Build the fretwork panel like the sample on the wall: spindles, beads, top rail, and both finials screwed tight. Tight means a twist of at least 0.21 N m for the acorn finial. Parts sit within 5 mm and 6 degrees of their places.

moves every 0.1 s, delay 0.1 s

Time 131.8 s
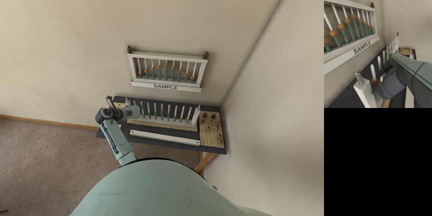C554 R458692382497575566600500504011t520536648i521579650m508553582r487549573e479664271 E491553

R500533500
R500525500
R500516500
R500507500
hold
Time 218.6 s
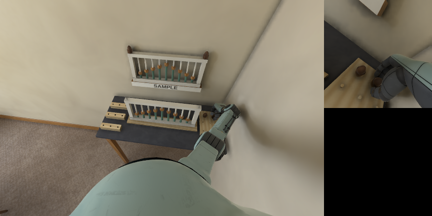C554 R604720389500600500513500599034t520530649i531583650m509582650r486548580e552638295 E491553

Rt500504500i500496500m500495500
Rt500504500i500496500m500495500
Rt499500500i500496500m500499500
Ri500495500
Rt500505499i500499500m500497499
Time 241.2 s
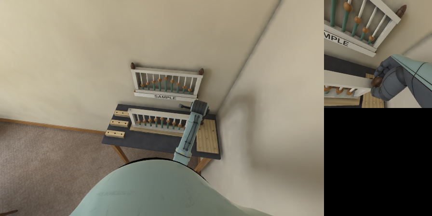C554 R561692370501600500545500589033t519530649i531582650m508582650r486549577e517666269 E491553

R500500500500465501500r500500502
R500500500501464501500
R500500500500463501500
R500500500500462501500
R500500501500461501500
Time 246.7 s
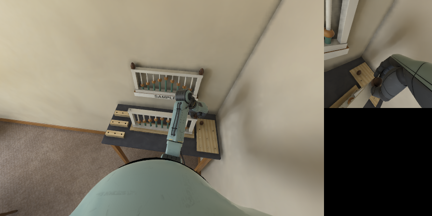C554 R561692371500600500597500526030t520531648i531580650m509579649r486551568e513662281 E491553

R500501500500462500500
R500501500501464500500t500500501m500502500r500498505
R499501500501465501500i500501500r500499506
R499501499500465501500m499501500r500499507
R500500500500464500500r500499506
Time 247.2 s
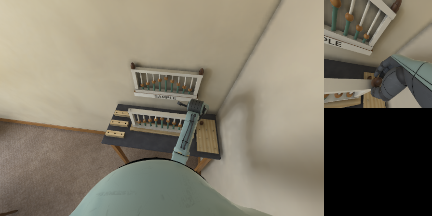C554 R561692371500600500557500582033t519530649i531582650m509582649r486549573e516666270 E491553

R500501500500464500500r500499505
R500500500500465501500
R500500500500465501500
R500501500500463501500
R500500500500462501500
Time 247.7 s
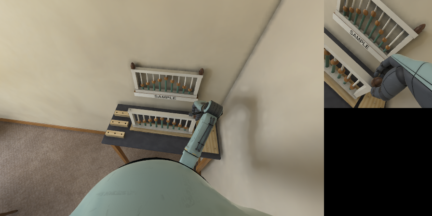C554 R561692371501600500492500600033t519530649i531582650m508582649r486548579e523664271 E491553

R500500500499461501500
R500500500499459501500
R500500500499458501500
R500500500499457501500
R500499500500461501500
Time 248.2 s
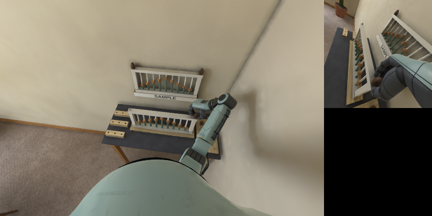C554 R561692371501600500425501566033t519530649i531582650m508582649r486548579e536655284 E491553

R499498500500467501500
R499499499499478501500
R500499500499491500500
hold
hold
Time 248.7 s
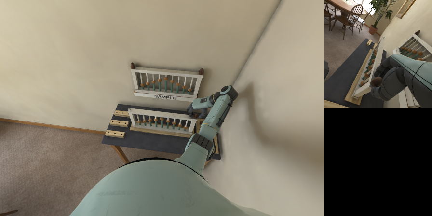C554 R561692371500600500404500529033t519530649i531582650m508582649r486548579e543643296 E491553

Rt500502499
R500500500500501500500t500505499i500497500m500497500
R500500500500502500500t500505500i500494500m500494500
Ri500496500m500496500
R499500500500502500500t500498500i500496500m500496500
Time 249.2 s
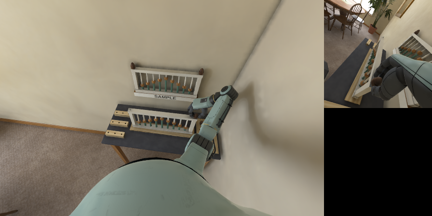C554 R561692371500600500405500531026t519533649i531578650m508578650r486548579e543644296 E491553

R499500500500506500500t501503499i499499500m500499500
R500500500500512500500t501510498i499497499m500497499r500501497
R500500499500524500500t502517496i499495498m500495498r500500496
R500500499500534500500i499494498
R499500499500539500500t502515496i499493498m500493497r500500497
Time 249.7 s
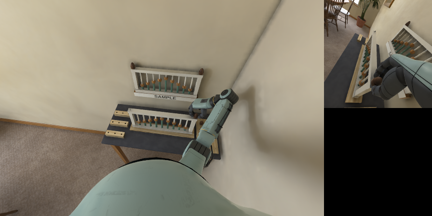C554 R561692370500600500417501556024t519535648i531578650m508577650r486549576e540649290 E491553

R498500500501541500500i499492498r500500497
R499500500501541500500r500500497
R499500500500540500500r500501497
R499500500500538499500r500501497
R499500500500537499500
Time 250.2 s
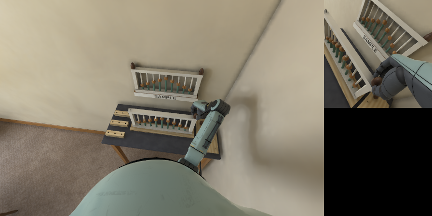C554 R561692370499600499480500598023t518535648i531577650m508577649r486549571e528661275 E491553

R499500500501536499500t503515496r500501497
R499500501501535499500
R500499501500535499500
R500500501500535499500t504515496r500502499
R500500501500534499500
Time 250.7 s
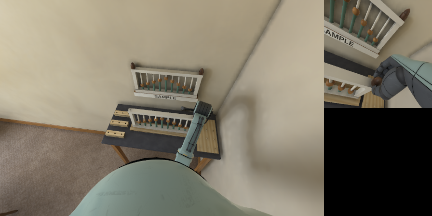C554 R561692370500600500546500589023t519535648i531577650m508577649r486551568e518666269 E491553

R500499501500535500500
R500500501499535500500
R500500501499535499500
R500499501499537499500
R500499501499539499500
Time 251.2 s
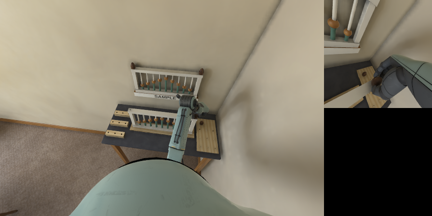C554 R561692370499600501592500540023t519535648i531577650m508576649r486552567e514665275 E491553

R501500501499539500500
R501499501499537500500
R501499501499534500500
R501499500499523500500
R501499500499510500500
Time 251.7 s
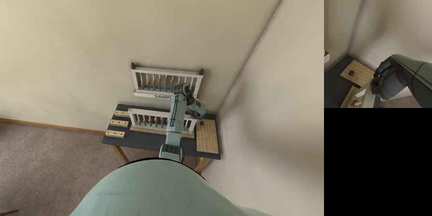C554 R561692371500600501597501474023t519535648i531577650m508576649r486552567e514657291 E491553

hold
hold
R501499500499498500500t502510498i499496499m500496499
R501499500499496500500t500502500i500499500m500499500
R501499500499493500500t500499500i500501500m500501500
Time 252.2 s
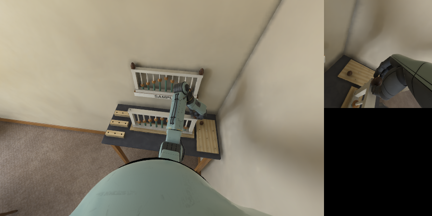C554 R560692370500600501596500471024t519534649i531577650m508576649r486552567e514655293 E491553

R501500500499488500500
R500500500500477500500i500501500m500501500
R500500499500467500500t500500499i500501500m500501500
R500500499500463500500t500498500i500503500m500503500
R500500499500461500500t499498500
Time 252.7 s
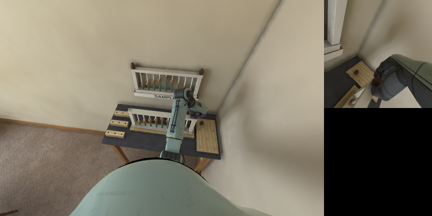C554 R561692371500600500599500512028t519531648i531579650m508578650r486552567e513660284 E491553

R500500500500461500500
R500500500501463500500m500501500r500498505
R500501500501464500500t501500500i500501500m500501500r500499506
R500501500500464500500m500501500r500499506
R500500500500465501500r500499506
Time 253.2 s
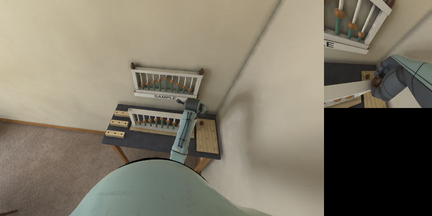C554 R561692371501600499567500574032t519530649i531581650m508581650r486551572e515666271 E491553

R500500500501465501500r500498505
R500500500501465501500r500498504
R500500500500465501500
R500500500500464501500r500500502
R500500500500463501500r500500501
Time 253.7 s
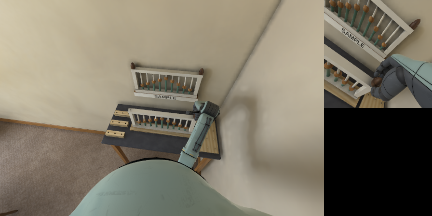C554 R561692371501600500506500600033t520530649i531582650m508582650r486548579e521665270 E491553

R500500500500462501500
R500500500500461501500
R500500500500459500500
R500499500499458500500
R500499500499458501500
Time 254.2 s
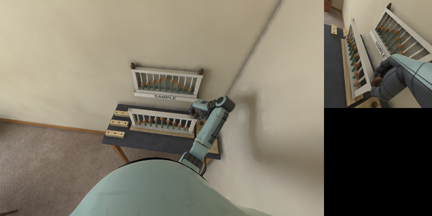C554 R561692371501600501436500577033t520530649i531582650m508582650r486548580e534657281 E491553

R500499500499461501500
R499499500499467501500
R499499500499478501500
R499499500500491500500
hold
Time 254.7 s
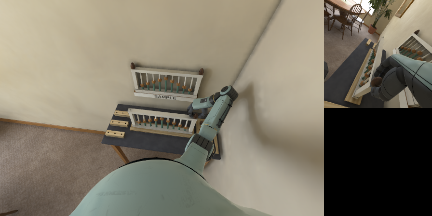C554 R561692370500600500404500529033t520530649i531582650m508582650r486548580e543644295 E491553

hold
hold
R501500500500501500500t500504500i499497500m500497500
R500500500500502500500t500505500i499496500m500496500
R500500500i500496500m500496500
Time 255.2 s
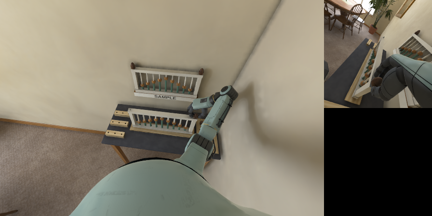C554 R561692370500600500405500530029t520532649i531580650m508580650r486548580e543644296 E491553

R500500500500502500500t500499500i500496500m500495500
R500500500500506500500i500496500m500501500
R500500500500512500500t500506499i500499500m500498499r500500499
R500500500500524500500t501513497i499497499m500496498r500500497
R500500500500534500500r500500496
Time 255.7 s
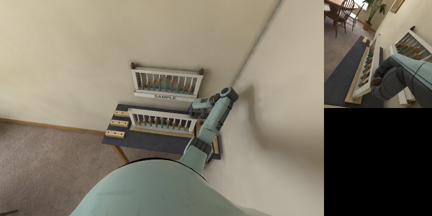C554 R561692371500600500410500544026t519533649i531577650m508578650r486548579e542646293 E491553

R499500499500539500500t502511497i499495498r500500496
R499500500500541500500t502512497i499494498m500495498r500500497
R499500500500540500500t502514497i499493498m500494498r500500497
R499500500501539500500r500501497
R499500500501539499500r500501497
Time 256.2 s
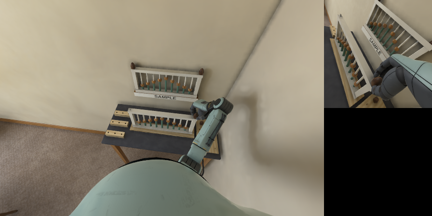C554 R561692370500600499465500594024t519535648i531577650m508577649r486549573e531659278 E491553

R499500500500538499500t503514496r500501497
R499500501500536500500
R499500501500534500500r500501497
R500500501500534499500
R500500501500535499500
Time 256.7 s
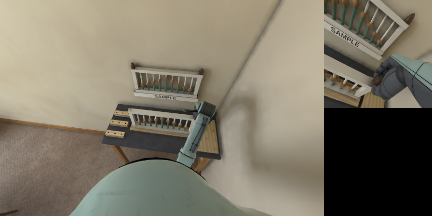C554 R561692370499600500534500594023t519535648i531577650m508577649r486550569e520666269 E491553

R500500501500535499500r500501499
R500500501499535499500
R500500501499535499500
R500500501499535499500
R500500501499536500500
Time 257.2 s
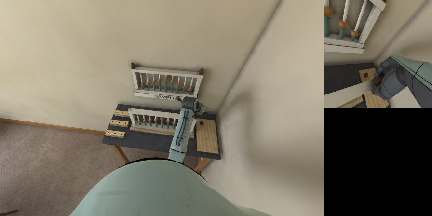C554 R561692370500600501585500552023t520535648i531577650m508577649r486551567e514666272 E491553

R501500501499539500500
R501500501499540499500
R501500501499537499500
R501500500499534500500
R501499500499523500500
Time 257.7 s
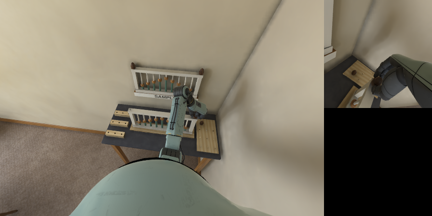C554 R561692371500600501599500484023t519534648i531577650m508577649r486551567e513659287 E491553

R501499500499510500500
hold
hold
R501499500499498500500t502510498i499496499m500497499
R501500500499497500500t500502500i500499500m500499500
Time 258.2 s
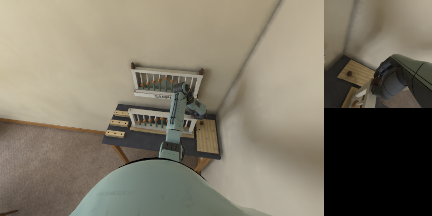C554 R561692371500600501595500469023t519534648i531577650m508577649r486551567e514655293 E491553

R501500500499493500500t500499500i500501500m500501500
R501500500499487500500
R500500500499477500500i500501500m500501500
R500500499499468500500t500500499i500501500m500501500
R500500499500463500500t499498500i500503500m500503500
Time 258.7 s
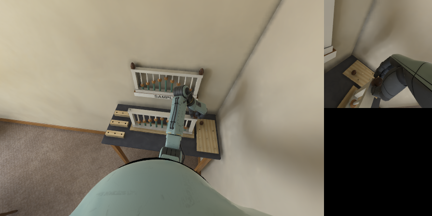C554 R561692371500600500600500497027t519532649i531578650m508578650r486551567e513658288 E491553

R500500499501461500500t499498500
R500500499500461500500
R500500500500462500500t501500500i500501500r500498504
R500501500500463501500i500501500m500501500r500499506
R500501500501464501500r500499508
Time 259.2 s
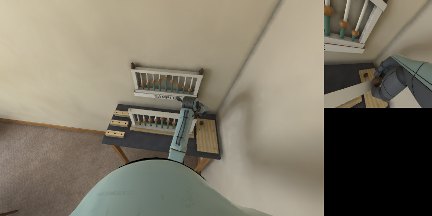C554 R561692371500600499576500564032t519530648i531581650m508581650r486550570e514665273 E491553

R500500500501465500500r500499507
R500500500500465500500r500499506
R500501500500465501500
R500500500500465501500
R500500500500464501500
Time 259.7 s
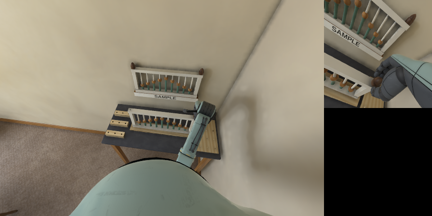C554 R561692371501600500520500598033t520530648i531582650m508582650r486549579e520666269 E491553

R500500500500463501500
R500500500500462501500
R500500500500461501500
R500500500500459501500
R500500500499458501500
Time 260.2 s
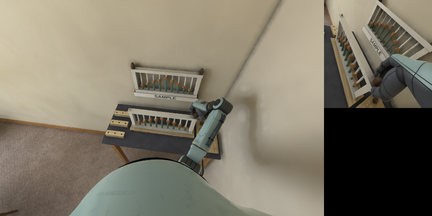C554 R561692371501600501450500586033t520530648i531582650m508582650r486549579e531660278 E491553

R500499500499458500500
R500499500499461500500
R499499500499467501500
R499499500499478501500
hold
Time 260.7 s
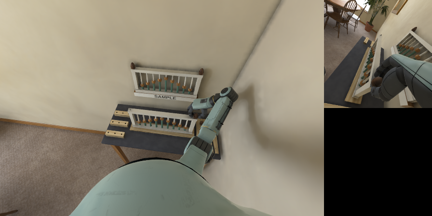C554 R561692370500600500406500533033t520530648i531582650m508582650r486549579e542646294 E491553

R500499500500498500500
R500499500
hold
R500500500500501500500t500503500i500497500m500497500
R500500500500502500500t500507500i500495500m500495500
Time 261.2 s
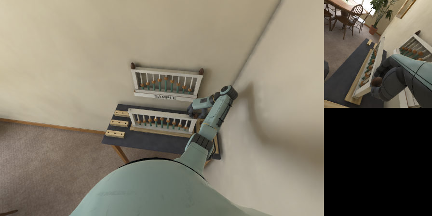C554 R561692371500600500404500529032t520530648i531582650m508582650r486549579e543643296 E491553

R500500500500502500500t500504500
Rt500498500i500495500m500495500
R499500500500504500500t500503500i500499500m500499500
R500500500500509500500t501509498i499497499m499497499r500500498
R500500499500519500500t501516496i499495498m499495497r500500496
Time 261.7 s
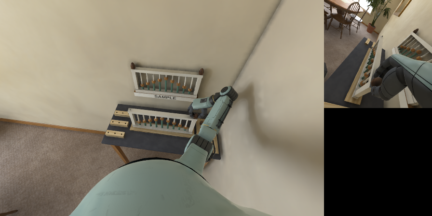C554 R561692371500600500406500535026t519532649i531577650m508577650r486549579e543644295 E491553

R500500499500531500500t502516496i499494498m500494497
R499500500500538500500t502516496i499493498m500493497r500500497
R499500500500540500500r500500497
R499500500501541500500r500500497
R499500500501540500500r500501497
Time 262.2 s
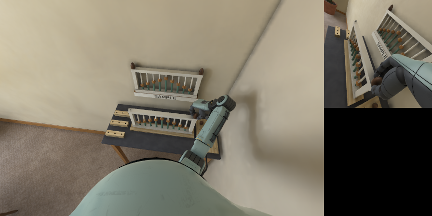C554 R561693371500600499446500584023t519535648i531577650m508578649r486549574e535656282 E491553

R499500500500538500500r500501497
R500500501500536499500
R500500501500535499500r500501497
R500499500500535499500
R500499501500535499500
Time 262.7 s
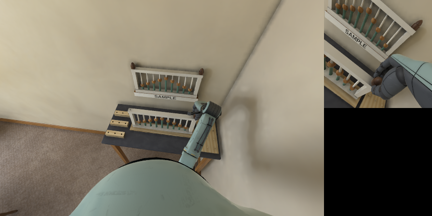C554 R561693370500600500514500599023t520535648i531577650m508577649r486551569e523665271 E491553

R500500501500535499500r500501499
R500500500500534500500
R500500500500534500500
R500500501500535499500
R500499500500536499500
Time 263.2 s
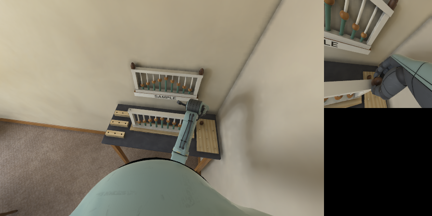C554 R561693370500600500573500569023t520535648i531577650m508577649r486552568e515666270 E491553

R501499500499536500500
R501500501499537500500
R501500500500539500500
R501499500500539500500
R501499500499536500500
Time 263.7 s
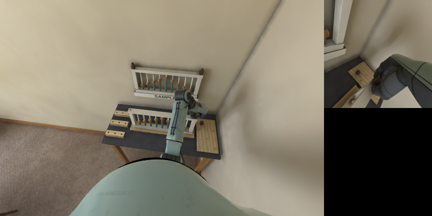C554 R561693371500600501600500504023t520535649i531577650m508577649r486552568e513661282 E491553

R501499500499529500500
R501499500499516500500
R501499499
hold
hold
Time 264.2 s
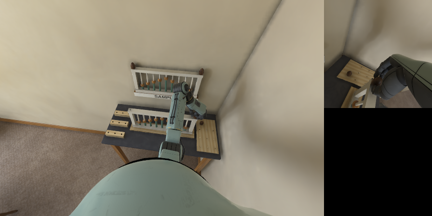C554 R561693370501600500595499469023t519534649i531577650m508577649r486552568e514655293 E491553

R501499499500499501500t501510498i499495499m500496499
R501499499500497501500t500502500i500499500m500499500
R501500499500492500500t500499500i500501500m500501500
R501500499500487500500
R500500500500477500500i500501500m500501500
R500500500500468500500t500500499i500501500m500502500
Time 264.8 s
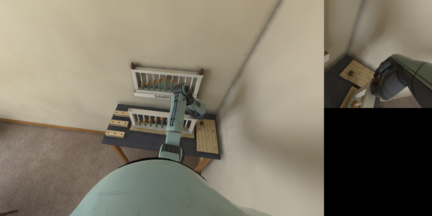C554 R561692371500600500598500481027t520532649i531578650m508578649r486552568e513657290 E491553

R500500499500463500500t499498500i500503500m500503500
R500500499500461500500t499498500
R500500499500461501500
R500500500500462501500i500501500r500498505
R500501500501463500500i500501500m500501500r500497508
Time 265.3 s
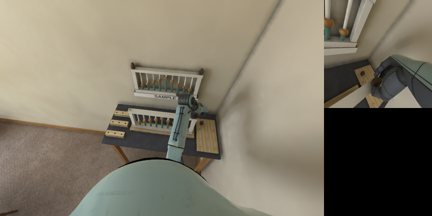C554 R561692371500600499588500547032t519530649i531581650m508581650r486552568e514664276 E491553

R500501500501464500500r500497508
R499500500501465501500r500499506
R499499500501465501500r500500504
R500500500500465501500
R501500501500465501500
